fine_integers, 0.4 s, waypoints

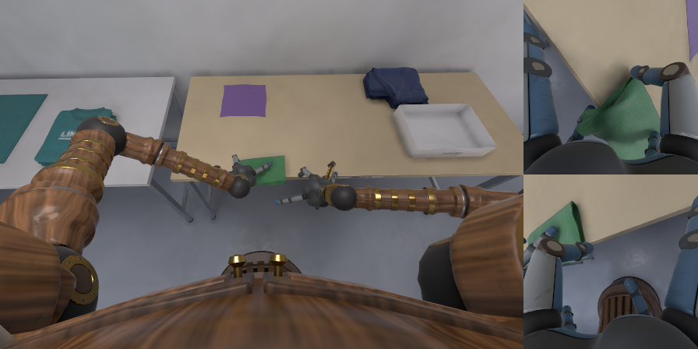R 478 -208 856, 51 20 -84, -75 -36 -55, 91, tips 0 -55 179, 146 0 157, 0 55 179, -146 0 157. L 588 78 800, 62 4 -78, 74 30 60, 101, tips 0 61 179, 140 0 163, 0 -60 179, -146 0 158. Base. Camera 100 -4 1704, 47 -1 -88, -3 -100 0
47770,-20847,85575,-22205,14145,-4596,9112,0,-5543,17935,14620,-16,15736,-20,5529,17909,-14617,-7,15732,58827,7828,79957,15035,20753,5717,10076,0,6054,17880,13998,-9,16279,37,-5982,17856,-14570,-3,15779,0,0,0

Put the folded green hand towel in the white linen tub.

47774,-20845,85575,-22205,14143,-4598,9083,0,-5553,17932,14694,-16,15714,-20,5542,17902,-14603,-8,15744,58724,7767,80034,15032,20753,5716,11456,0,6761,17878,14562,-9,15711,37,-6752,17878,-14583,-3,15768,3,9,0
